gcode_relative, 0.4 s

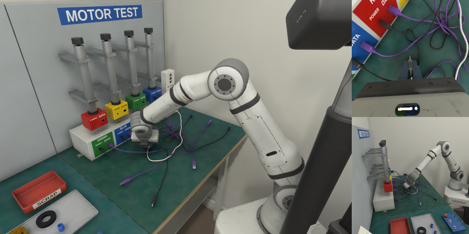R 533 366 19, 49 -19 -85, -36 -93 0, 11. Base. Camera -269 484 616, 83 -26 -49, -30 -95 0

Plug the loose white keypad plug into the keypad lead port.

G91 G1 X1.5 Y-11.0 Z24.2 A-2.0 B-4.8 C-2.2 S0.0
